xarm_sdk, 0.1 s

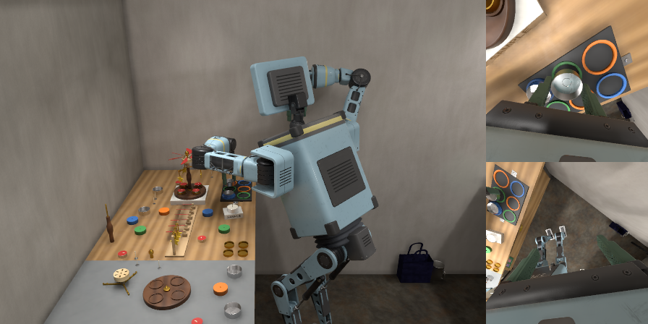R 342 -265 1187, 0 0 -100, 0 -100 0, 110. L 530 62 865, -1 1 -100, 0 -100 -1, 56. Base. Camera -978 1348 1779, 68 -63 -38, -69 -73 -3
right.set_servo_cartesian([341.6, -264.7, 1187.2, -179.9, 0.1, 0.0])
right.set_gripper_position(850)
left.set_servo_cartesian([529.7, 62.0, 864.9, -179.5, 0.3, 0.0])
left.set_gripper_position(431)
base.move(0.0, 0.0, 0.0)

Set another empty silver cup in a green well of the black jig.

right.set_servo_cartesian([341.5, -264.7, 1187.1, -179.9, 0.1, 0.0])
left.set_servo_cartesian([529.9, 62.5, 859.8, -179.6, 0.2, 0.0])
left.set_gripper_position(421)
base.move(-0.2, -0.2, 0.0)
